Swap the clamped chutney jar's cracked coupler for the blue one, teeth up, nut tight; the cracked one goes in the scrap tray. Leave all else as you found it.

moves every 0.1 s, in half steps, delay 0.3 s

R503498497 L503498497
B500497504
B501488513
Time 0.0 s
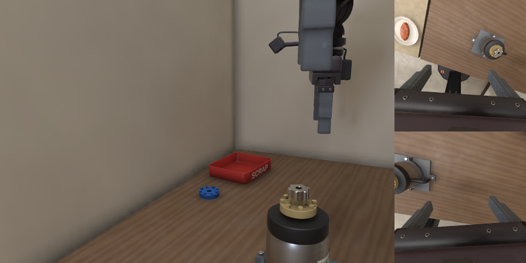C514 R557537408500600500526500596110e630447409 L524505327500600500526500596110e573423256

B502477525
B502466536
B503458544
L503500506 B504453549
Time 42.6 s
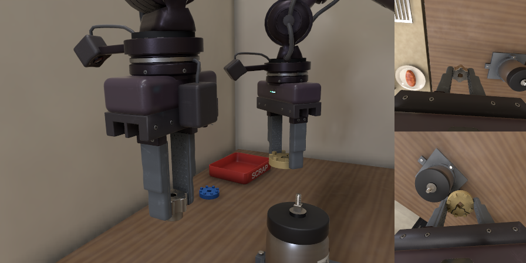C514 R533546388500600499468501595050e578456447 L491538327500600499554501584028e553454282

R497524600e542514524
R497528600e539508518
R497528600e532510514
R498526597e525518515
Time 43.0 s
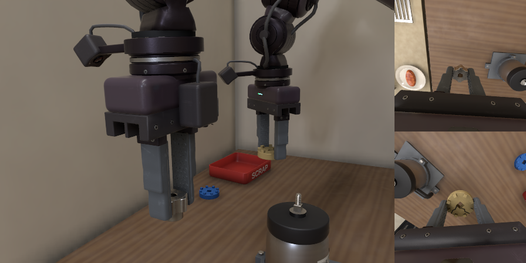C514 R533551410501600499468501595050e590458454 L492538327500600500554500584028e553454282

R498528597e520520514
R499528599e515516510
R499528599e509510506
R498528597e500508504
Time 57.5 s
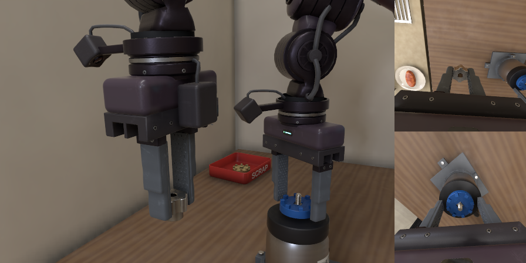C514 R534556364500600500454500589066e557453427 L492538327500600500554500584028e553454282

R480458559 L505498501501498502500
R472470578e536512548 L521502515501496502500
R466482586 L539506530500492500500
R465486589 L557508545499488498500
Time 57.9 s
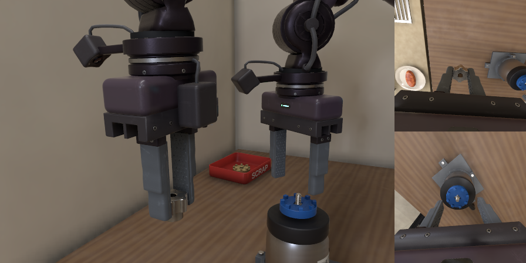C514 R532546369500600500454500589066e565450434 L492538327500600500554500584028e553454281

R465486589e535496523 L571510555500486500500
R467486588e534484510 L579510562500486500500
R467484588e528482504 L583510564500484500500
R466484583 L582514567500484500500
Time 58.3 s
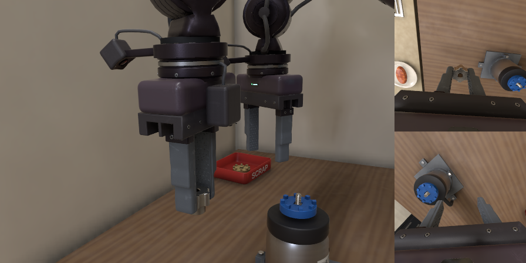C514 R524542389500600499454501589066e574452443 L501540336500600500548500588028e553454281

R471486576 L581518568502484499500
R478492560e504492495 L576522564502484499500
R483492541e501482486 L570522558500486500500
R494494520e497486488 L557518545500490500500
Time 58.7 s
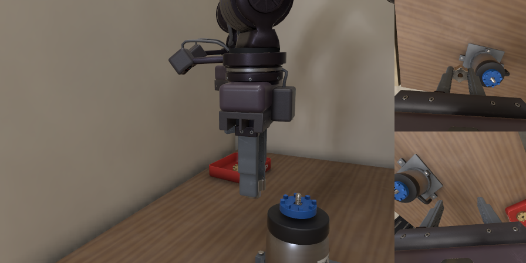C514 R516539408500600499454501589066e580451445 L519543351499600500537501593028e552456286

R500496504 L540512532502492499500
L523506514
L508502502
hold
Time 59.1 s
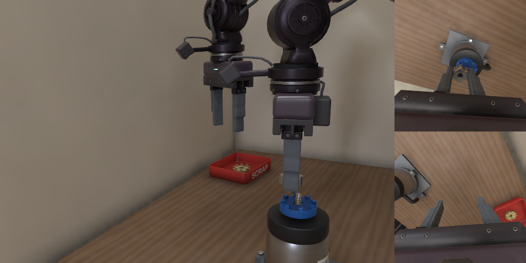C514 R513538416500600499454501589066e581448444 L533548363500600500527500596028e551460293

L501498497
R503498498
hold
L503500498
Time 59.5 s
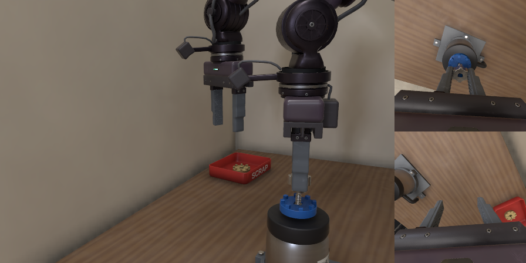C514 R513538416500600500454500589066e581448444 L534549364500600500526500596028e551460293

L503504498
L502508496
L502510496
L503510498e501502506
L502512499
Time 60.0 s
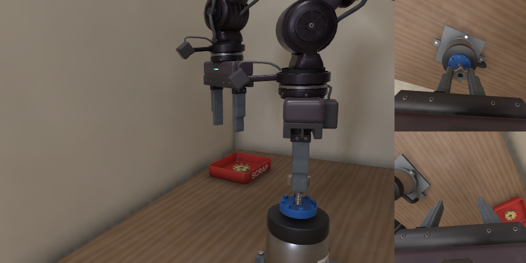C514 R513538416500600500454500589066e581448444 L534549364500600500526500596028e551461293

L503508498
L503504498
hold
hold
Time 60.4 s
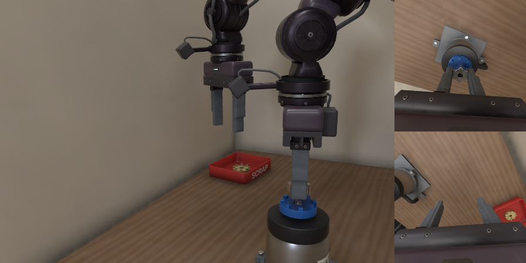C514 R513538416500600500454500589066e581448444 L534552364500600500526500596028e551461294

L502502499501546502500
L502502499501594502500e513476511
L502502499501608502500
L502502499501610502500
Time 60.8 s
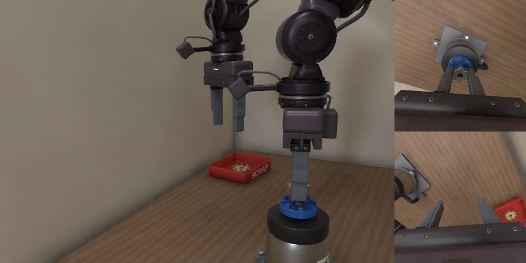C514 R513538416500600500454500589066e581448444 L534552364500600500540500592028e551460294

L503502498501610502500e522472513
L503502498501610502500
L503502498501610502500
L503502498501610502500
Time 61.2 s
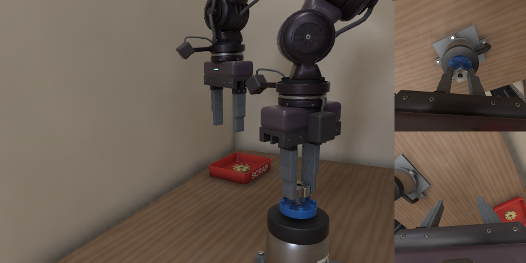C514 R513538416500600500454500589066e581448444 L534552364500600500595500532028e556453296

L503502498501610502500e508492509
L503502498501610502500e498504504
L503502498502610499500e496506500
L503502498502610499500e497506502
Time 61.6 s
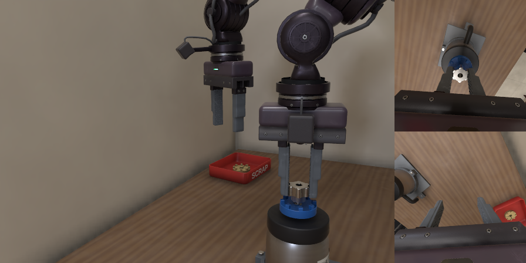C514 R513538416500600500454500589066e581448444 L534552364500600499587500450028e559449298

L503502498501610502500e497506502
L503502498501610502500e497506502
L503502498502610499500e497506502
L503502498500610500500e499502503
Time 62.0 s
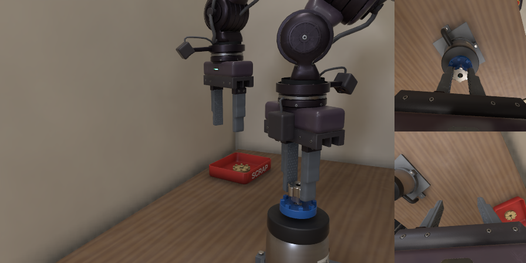C514 R513538416500600500454500589066e581448444 L534552364500600500520500402028e559449298

L503502498501610502500e498504504
L503502498502610499500e496506500
L503502498500610500500e494508501
L503502498500610500500e498504504
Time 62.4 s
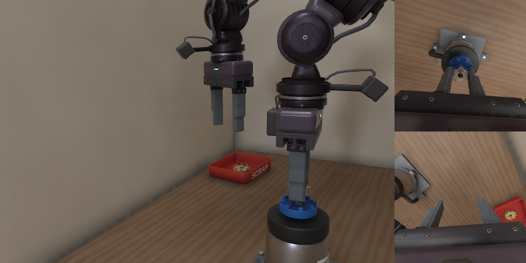C514 R513538416500600500454500589066e581448444 L534552364500600500440500420028e559449298

L503502498502610499500e500502504
L503502498500608500500e499504503
L503502498500610500500e494508501
L503502498500610500500e497506502
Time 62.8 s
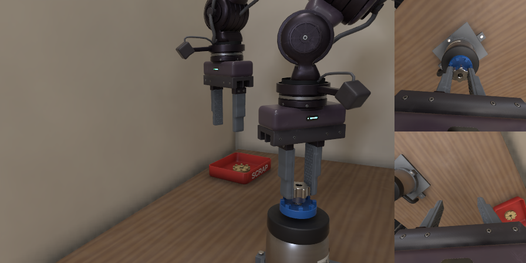C514 R513538416500600500454500589066e581448444 L534552364500600500400500492028e559449298

L503502498500610500500e498506504
L503502498500610500500e500502504
L503502498500610500500e500502504
L503502498500602500500e500502504
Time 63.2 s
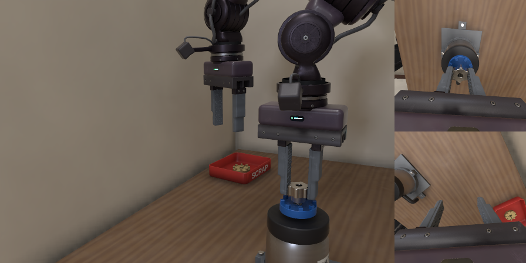C514 R513538416500600500454500589066e581448444 L534552364500600500428500569028e559449298

L503502498500562500500
L503502498500520500500
hold
hold
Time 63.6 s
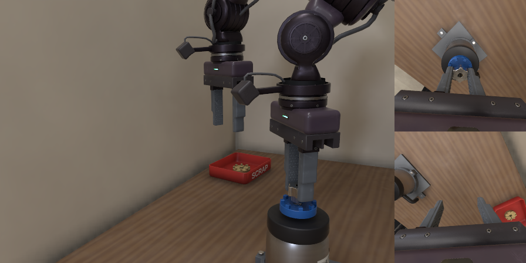C514 R513538416500600500454500589066e581448444 L534552364500600500488500599028e560449298

L503502498500500500513
hold
hold
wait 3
L502498499500474500500
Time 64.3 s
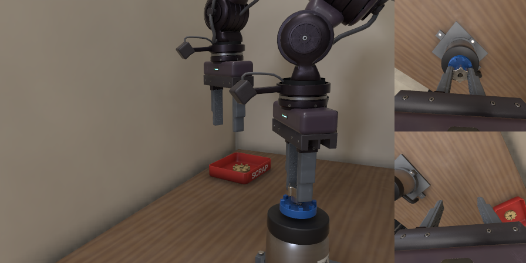C514 R513538416500600500454500589066e581448444 L534553364500600500489500599038e560449298

L502498499500428500500
L502498499500398500500
L502500496500388500500
L502498496500386500500
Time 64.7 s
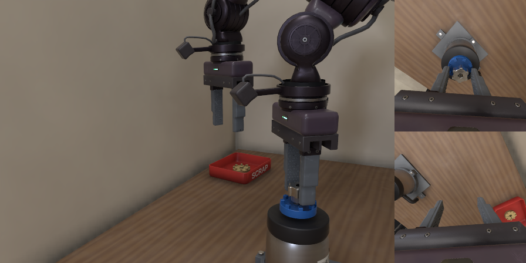C514 R513538416500600500454500589066e581448444 L534553364500600500473500596041e558451298

L503498498500388500500
L503498498500388500500
L502498499500388500500
L501500497500388500500e493516500
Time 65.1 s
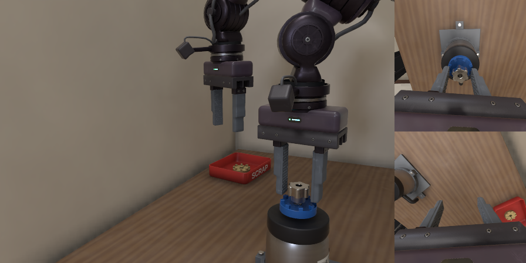C514 R513538416500600500454500589066e581448444 L534553364500600500409500542041e553458295

L503500498500388500500e499504503
L503498498498388501500e500502504
L503498498500388500500e501500506
L503500498500388500500e499504503
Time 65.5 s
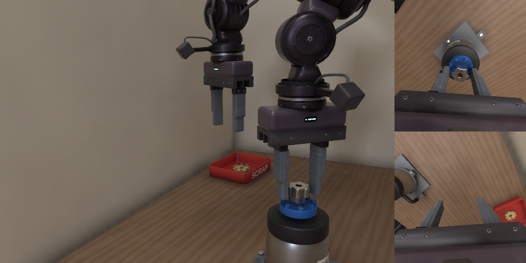C514 R513538416500600500454500589066e581448444 L534553364500600500409500458041e551462294

L502500496500388500500e498506504
L501498497500388500500e500500504
L502498499500388500500e503496505
L503498498500386500500e501500506
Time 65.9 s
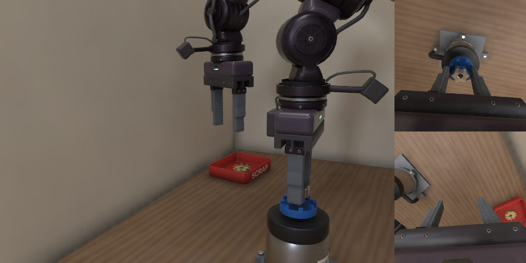C514 R513538416500600500454500589066e581448444 L534553364500600500473500404041e550462294

L503498498500386500500e500502504
L503498498500388500500e499504503
L502498496500388500500e500502504
L502500496500388500500e500502504
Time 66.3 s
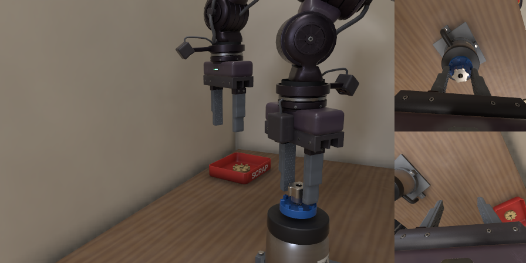C514 R513538416500600500454500589066e581448444 L534553364500600500557500418041e551462294

L503500498500388500500e499504505
L503498498500386500500e500500504
L502498499502388499500e500502504
L502498499502414499460e502498503
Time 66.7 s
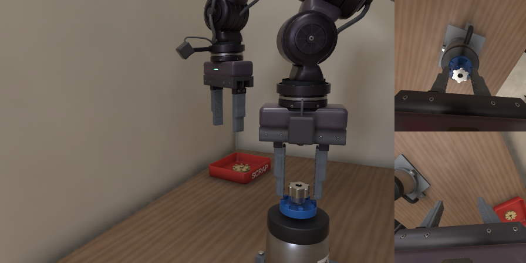C514 R513538416500600500454500589066e581448444 L534553364500600500600500491041e550462294

L503498498500460500500
hold
L503500498500500500500
hold
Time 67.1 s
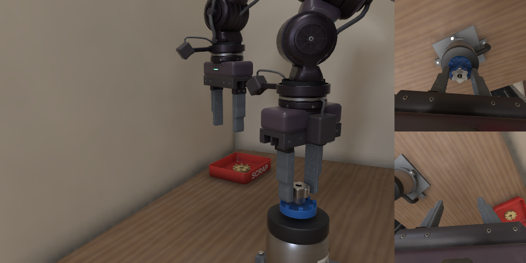C514 R513538416500600500454500589066e581448444 L534552364500600500581500558041e551461294

hold
hold
hold
L502498499500526500500
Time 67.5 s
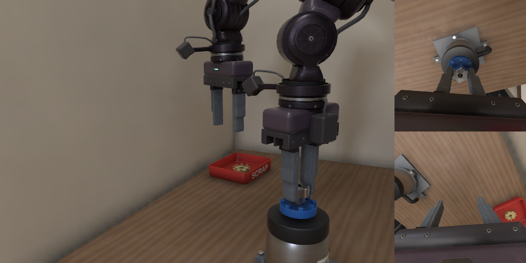C514 R513538416500600500454500589066e581448444 L534553364500600500581500559028e551461294

L502498499500572500500
L502498499500602500500e518472510
L503498498500612500500
L503498498500612500500
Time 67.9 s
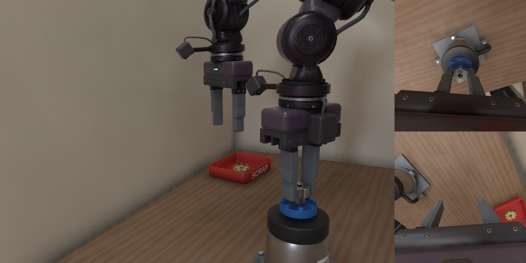C514 R513538416500600500454500589066e581448444 L534553364500600500593500536028e552460294

L503498498500612500500e524468516
L503498498500612500500
L503498498500614500500e517482513
L503498498500614500500e506494506
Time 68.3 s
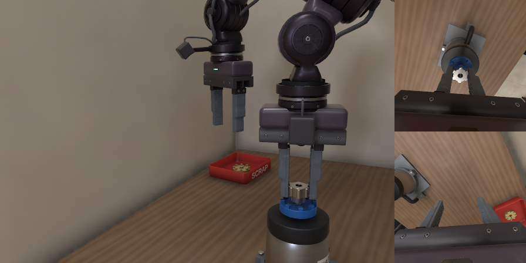C514 R513538416500600500454500589066e581448444 L534553364500600500588500452028e557452297

L503498498500612500500e500502504
L503498498500612500500e499504503
L503498498500612500500e499502503
L503498498500612500500e499502503
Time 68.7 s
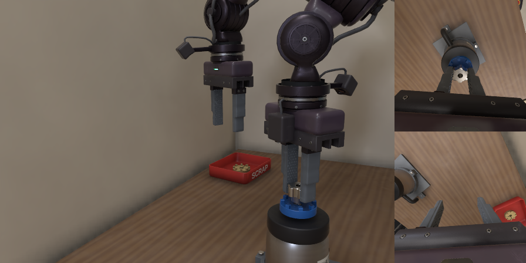C514 R513538416500600500454500589066e581448444 L534553364500600500520500402028e559449298

L503498498501612502500e499502503
L503498498500612500500e497504502
L503498498500614500500e497504502
L503498498501614502500e502500503
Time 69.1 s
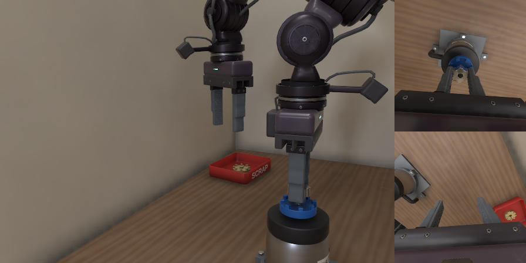C514 R513538416500600500454500589066e581448444 L534553364500600500438500422028e559449298

L503498498500612500500e503500505
L503498498500612500500e499504503
L503498498500612500500e496506500
L503498498500612500500e497504502
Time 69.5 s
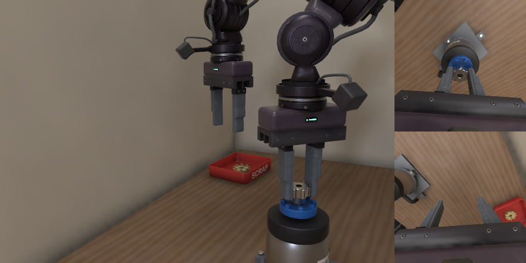C514 R513538416500600500454500589066e581448444 L534553364500600500400500498028e559449298

L503498498500614500500e498502501
L503498498500614500500e502500503
L503498498500612500500e502500503
L503498498500586500500
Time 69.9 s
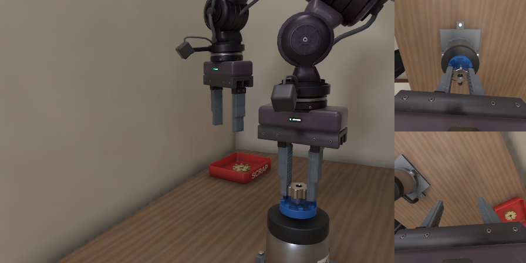C514 R513538416500600500454500589066e581448444 L534553364500600500434500575028e559450298

L503498498500540500500
hold
hold
L503498498502500499513
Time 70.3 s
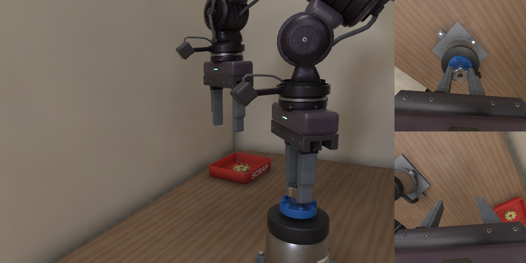C514 R513538416500600500454500589066e581448444 L534553364500600500489500599028e560448299

hold
L503498498500500500500
hold
hold
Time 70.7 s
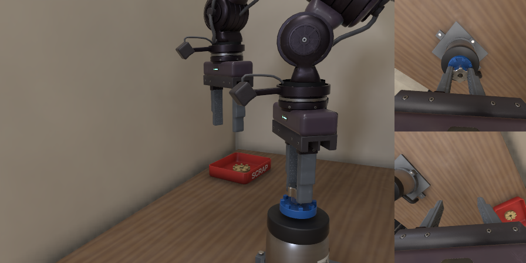C514 R513538416500600500454500589066e581448444 L534553364500600500489500599028e560448299

hold
L501500497500492500500
L501500497500452500500
L502498499500408500500
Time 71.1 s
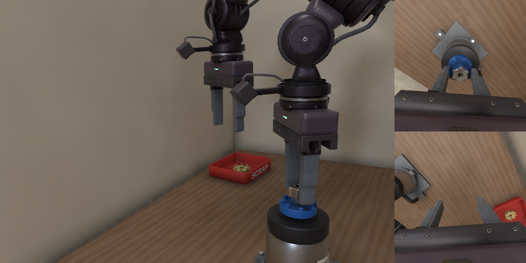C514 R513538416500600500454500589066e581448444 L534553364500600500489500599041e560448299

L502498499500390500500
L502498499501388502500
L503498498501388502500
L503500498500388500500
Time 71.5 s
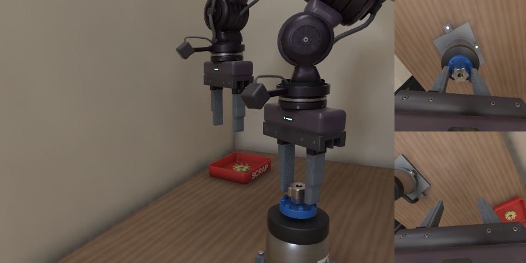C514 R513538416500600500454500589066e581448444 L534553364500600500436500577041e556453297

L503500498500388500500
L502498496500388500500
L502498496500388500500e492516498
L503500498500388500500e502498503
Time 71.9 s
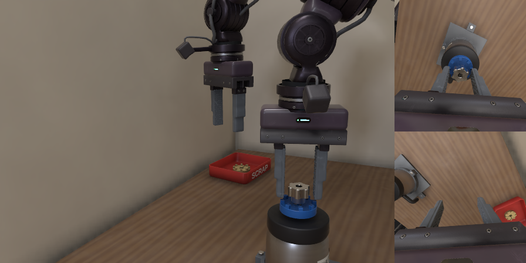C514 R513538416500600500454500589066e581448444 L534553364500600500400500500041e551460294

L504498500500388500500e503496505
L503498498500388500500e499502503
L502500499500388500500e499502503
L501500497500388500500e500502504
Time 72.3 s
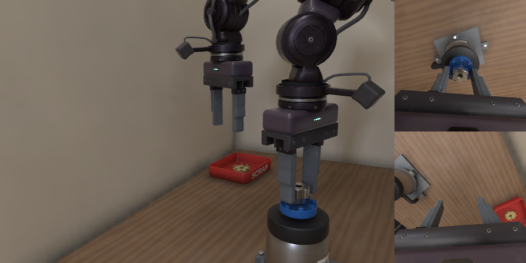C514 R513538416500600500454500589066e581448444 L534553364500600500436500423041e551462294

L502498496500388500500e502500503
L503498498500388500500e501502502
L503498498500388500500e499504503
L502498499500388500500e500502504
